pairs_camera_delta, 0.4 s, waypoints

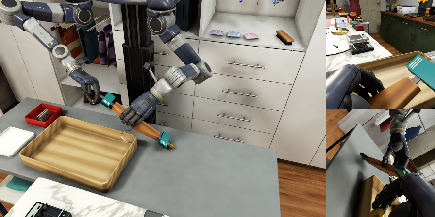R -301 -37 1046, 13 96 23, 86 1 -51, 11, tips 15 32 124, 23 58 125, 7 59 125, -10 42 56, -22 42 51. L -140 26 951, -61 51 61, 44 -43 79, 40, tips 15 -19 124, 21 -73 125, 4 -74 125, -12 -73 121, -27 -70 109. Base. Camera 743, 0 -79 -61

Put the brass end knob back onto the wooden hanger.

R: position x=-3 y=-10 z=-19 rotation rx=-8.0 ry=-12.5 rz=-8.9 grip=-11 thumb thumb_x=+1 thumb_y=+8 thumb_z=-2 index index_x=+0 index_y=-4 index_z=-1 middle middle_x=-1 middle_y=-5 middle_z=-2 ring ring_x=+0 ring_y=+0 ring_z=+0 little little_x=+1 little_y=+0 little_z=+0 | L: position x=+1 y=-1 z=+0 rotation rx=+0.0 ry=+0.3 rz=-0.3 grip=-15 thumb thumb_x=+2 thumb_y=-39 thumb_z=-13 index index_x=-1 index_y=+20 index_z=-5 middle middle_x=+0 middle_y=+14 middle_z=-5 ring ring_x=+0 ring_y=+6 ring_z=-1 little little_x=+0 little_y=+1 little_z=+0 | base forward=+0 left=+0 turn_left=+0.0
